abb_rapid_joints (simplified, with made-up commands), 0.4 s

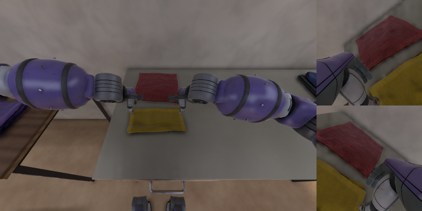R joints 93 45 -78 123 38 -86 76, 484 -106 863, -5 0 -100, 100 0 -5, 43, tips 15 18 124, 21 76 126, 4 75 125, -12 76 122. L joints 120 47 -109 124 45 -71 89, 484 121 864, -6 0 -100, -100 0 6, 42, tips 15 -18 124, 21 -75 125, 4 -75 126, -13 -76 121. Torso joints 390. Base. Head 0 52. Camera 175 0 1263, 62 0 -78, 0 -100 0
T_ROB_R: MoveAbsJ [93.2,45.0,-77.9,123.5,38.2,-85.7,75.9], v10, fine, tool0;
T_ROB_R: g_MoveTo 42.7;
T_ROB_R: Set_thumb [14.9,17.8,124.4];
T_ROB_R: Set_index [20.9,75.7,125.5];
T_ROB_R: Set_middle [4.1,75.3,125.4];
T_ROB_R: Set_ring [-12.3,76.2,121.9];
T_ROB_L: MoveAbsJ [120.1,46.8,-108.8,124.0,44.8,-70.9,89.3], v10, fine, tool0;
T_ROB_L: g_MoveTo 42.0;
T_ROB_L: Set_thumb [15.3,-18.2,124.4];
T_ROB_L: Set_index [20.8,-75.2,125.3];
T_ROB_L: Set_middle [3.9,-75.2,125.6];
T_ROB_L: Set_ring [-12.8,-75.6,121.3];
Set_torso [390.1];
Set_base [0.0,0.0,0.0];
Set_head [0.1,51.6];

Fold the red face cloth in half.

T_ROB_R: MoveAbsJ [95.6,40.0,-76.2,108.9,39.9,-80.0,68.3], v200, fine, tool0;
T_ROB_R: g_MoveTo 43.1;
T_ROB_R: Set_thumb [14.9,17.7,124.4];
T_ROB_R: Set_index [20.8,76.2,125.2];
T_ROB_R: Set_middle [4.0,76.0,125.3];
T_ROB_L: MoveAbsJ [119.9,42.6,-106.9,109.8,48.4,-64.4,80.8], v200, fine, tool0;
T_ROB_L: g_MoveTo 42.3;
T_ROB_L: Set_index [20.8,-75.4,125.3];
T_ROB_L: Set_middle [3.8,-75.7,125.5];
Set_torso [391.1];
Set_base [-0.2,0.0,0.0];
